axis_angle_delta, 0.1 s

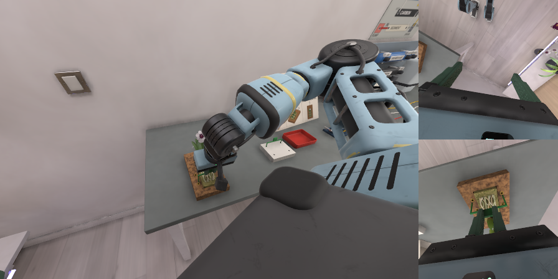R 398 -246 91, 30 -8 -95, 35 94 3, 19. L 320 161 284, 0 0 -100, 0 100 0, 110. Base. Head -40 40. Camera 174 -54 474, 59 -49 -64, -64 -77 0

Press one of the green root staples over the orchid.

right position: 0.0 0.1 -0.3; rotation: 0.85 -0.49 0.17 0.2; gripper: 0.9
left position: 0.0 0.0 0.0
base: 0.0 0.0 0.0
head: 0.1 -0.1
